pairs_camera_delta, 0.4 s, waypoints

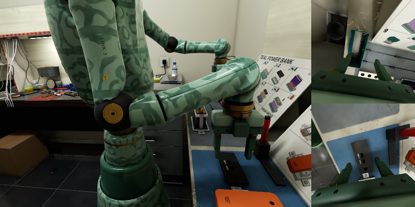R 208 136 442, 7 94 33, 99 -2 -16, 68. L 374 -111 961, 6 94 33, -14 34 -93, 68. Base. Camera 338, -6 -94 -33

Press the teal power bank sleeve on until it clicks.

R: position x=+0 y=+0 z=+0 | L: position x=+14 y=-2 z=+23 rotation rx=+0.2 ry=+0.1 rz=-0.4 | base forward=+0 left=+0 turn_left=+0.0
